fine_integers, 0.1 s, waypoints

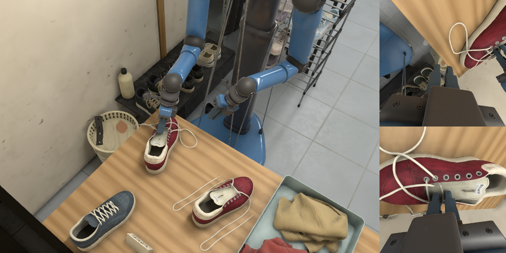R 534 -110 896, 43 0 -90, 78 50 38, 13. L 358 41 908, 28 -45 -85, 59 -62 52, 13. Base. Camera 1162 424 2039, -50 -31 -81, -55 84 2
53446,-11014,89554,13674,23737,3150,1296,35821,4085,90788,24179,9218,1447,1259,0,0,0

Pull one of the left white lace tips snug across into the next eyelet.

53394,-11069,89526,13664,23640,3083,1296,35825,4026,90779,24212,9343,1420,1259,-3,12,2
